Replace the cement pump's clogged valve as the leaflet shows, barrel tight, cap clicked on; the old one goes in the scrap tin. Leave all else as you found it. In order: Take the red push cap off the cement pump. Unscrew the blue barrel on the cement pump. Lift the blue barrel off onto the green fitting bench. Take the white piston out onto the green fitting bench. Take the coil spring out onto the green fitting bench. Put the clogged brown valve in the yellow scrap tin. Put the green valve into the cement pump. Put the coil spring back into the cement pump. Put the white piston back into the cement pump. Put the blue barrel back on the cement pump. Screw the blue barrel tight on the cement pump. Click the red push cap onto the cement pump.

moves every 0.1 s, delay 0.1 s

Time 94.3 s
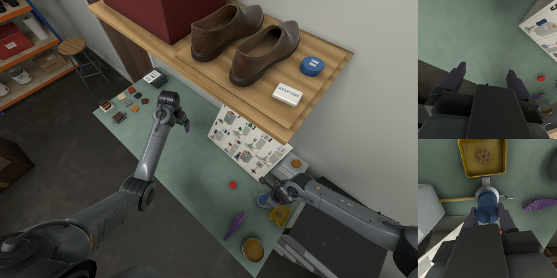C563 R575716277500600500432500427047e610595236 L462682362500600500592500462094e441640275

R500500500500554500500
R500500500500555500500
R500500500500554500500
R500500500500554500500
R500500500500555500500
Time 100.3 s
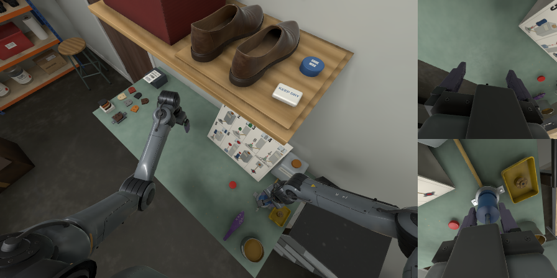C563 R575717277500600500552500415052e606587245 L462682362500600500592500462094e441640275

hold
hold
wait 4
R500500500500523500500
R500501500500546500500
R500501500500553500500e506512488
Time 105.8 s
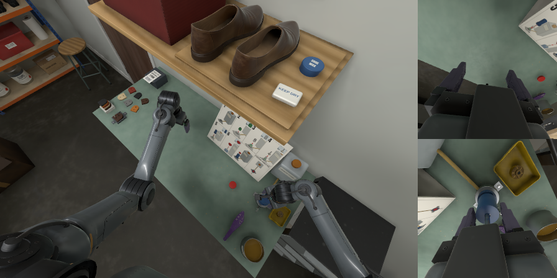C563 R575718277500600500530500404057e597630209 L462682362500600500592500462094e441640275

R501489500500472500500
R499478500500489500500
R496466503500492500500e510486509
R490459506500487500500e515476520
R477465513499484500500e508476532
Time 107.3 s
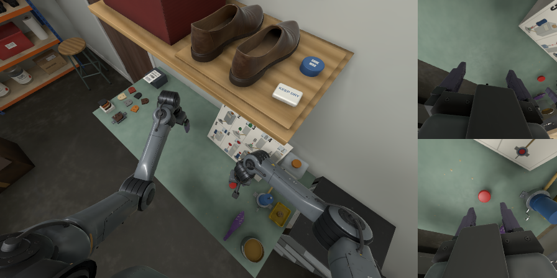C563 R536716298500600499598500483057e582615248 L462682362500600500592500462094e441640275

R498528501500490500500
R500518500500495500500
R500511499501498500500
R500507500
R500504500
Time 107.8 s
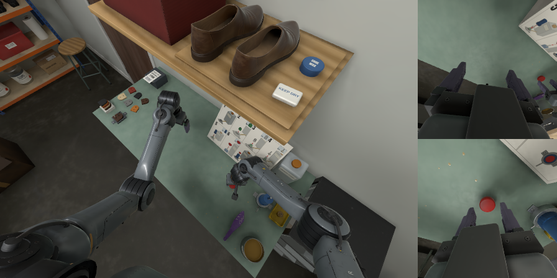C563 R535728298500600500600500496057e573619249 L462682362500600500592500462094e441640275

hold
R500501499
hold
R500500500
hold
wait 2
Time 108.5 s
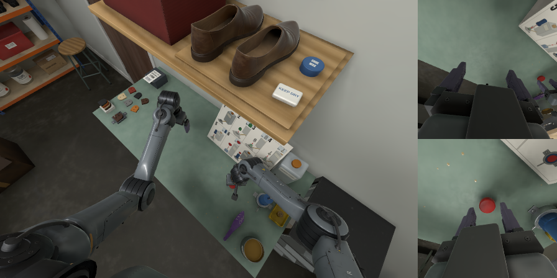C563 R535729298500600500600500496057e573620249 L462682362500600500592500462094e441640275

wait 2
R499506500
R499513500
R499514499
R501510499500500500492
R501507500
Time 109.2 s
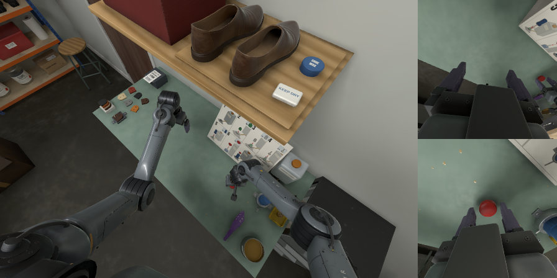C563 R534734298500600500600500496057e570621249 L462682362500600500592500462094e441640275

R500505500
hold
hold
R501500500500500500480
hold
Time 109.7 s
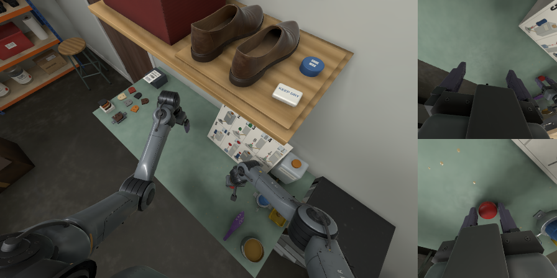C563 R535736298500600500600500496042e568622248 L462682362500600500592500462094e441640275

R500500500
hold
R500498500
R500489500
R502479499
R508468496
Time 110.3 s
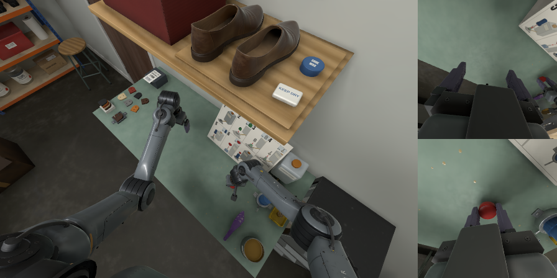C563 R535732298500600500600500496039e570621248 L462682362500600500592500462094e441640275

R516461493e536484496
R524460489
R529463486
R532467483
R535470482
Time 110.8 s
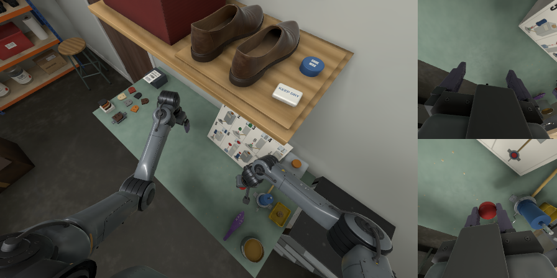C563 R546712293500600501600500496039e589614244 L462682362500600500592500462094e441640275

R538473481
R539476480e534481477
R539479480
R537483481
R530490484
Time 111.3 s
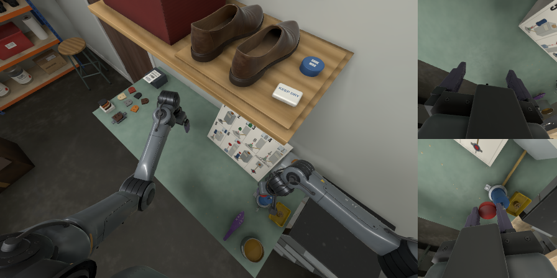C563 R567698282500600500600500496039e609604230 L462682362500600500592500462094e441640275

R521496489
R511502495
R504506498
R501506499
R500504500
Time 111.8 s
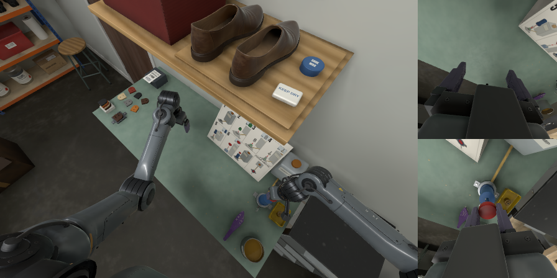C563 R575698277500600500600500496039e615602222 L462682362500600500592500462094e441640275

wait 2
R500500500
hold
R500501500
R500505500
R500508501
R500507501
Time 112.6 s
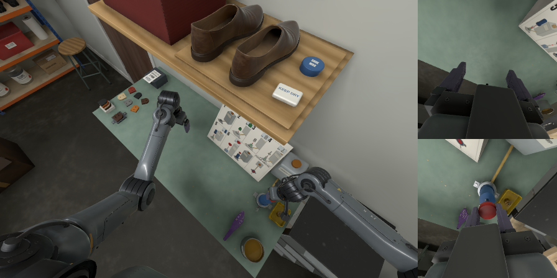C563 R575699277500600500600500496039e614602223 L462682362500600500592500462094e441640275

R500505500
R500503500
hold
hold
hold
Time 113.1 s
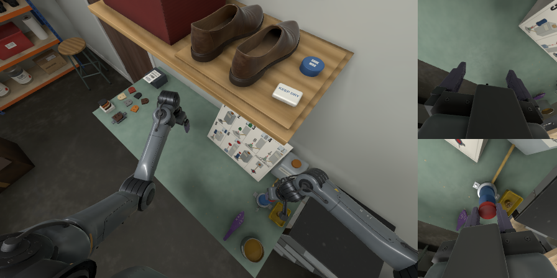C563 R575702278500600500600500496039e614603223 L462682362500600500592500462094e441640275

R500503500
R500506500
R500507499
R500507499
hold
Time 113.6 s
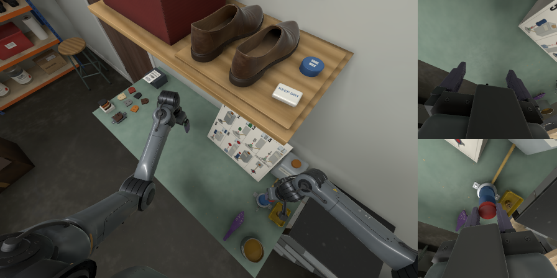C563 R575703278500600500600500496039e613604223 L462682362500600500592500462094e441640275

hold
R499504500
R499501500500500500512
hold
hold
hold
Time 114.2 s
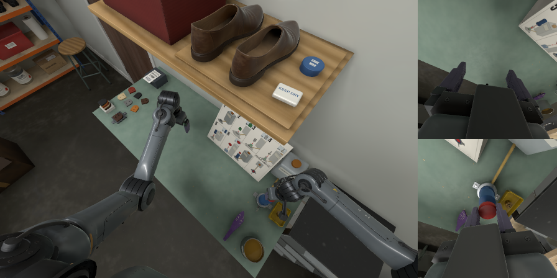C563 R575703278500600500600500496039e613604223 L462682362500600500592500462094e441640275

hold
hold
R500498500500500500540
R500489500500500500540
R500478499500500500529
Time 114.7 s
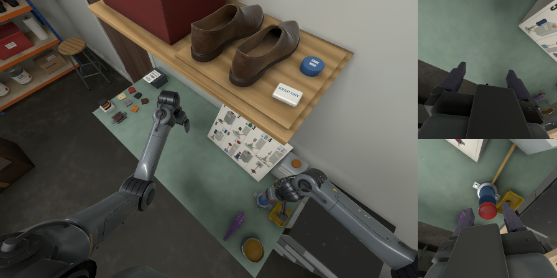C563 R575703277500600500600500496072e613604223 L462682362500600500592500462094e441640275

R498467493e511482497
R496461488e514472498
R494467484e512473499
R493477483e510478498
R494486485e507485498
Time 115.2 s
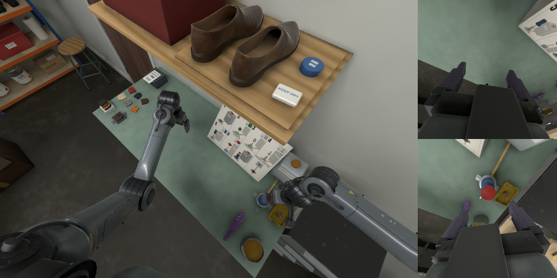C564 R573687262500600500600500497094e620595212 L462684351500600500593500463094e442642264

R496492491e504490499
R498497495
hold
hold
hold
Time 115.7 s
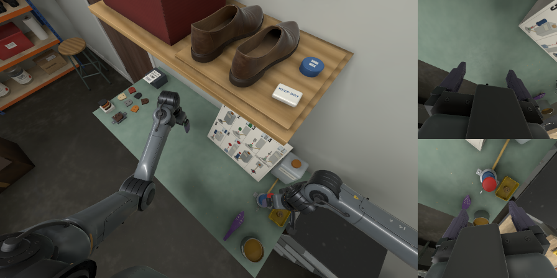C564 R572684258500600500600500497094e622590211 L462684351500600500593500463094e442642264

hold
hold
hold
hold
hold
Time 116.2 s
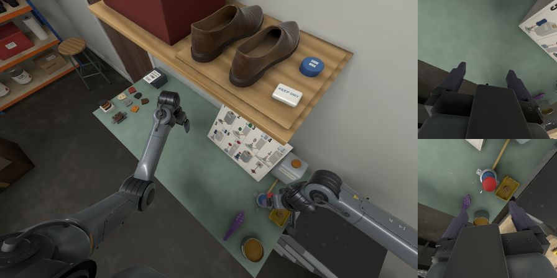C564 R572684258500600500600500497094e622590211 L462684351500600500593500463094e442642264

hold
hold
hold
hold
hold
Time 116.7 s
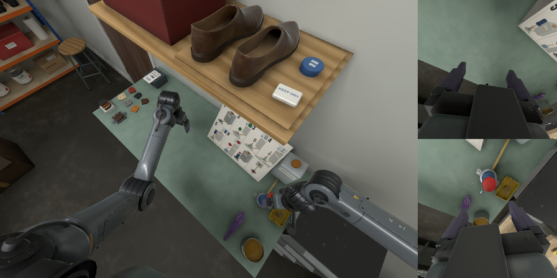C564 R572684258500600500600500497094e622590211 L462684351500600500593500463094e442642264

done
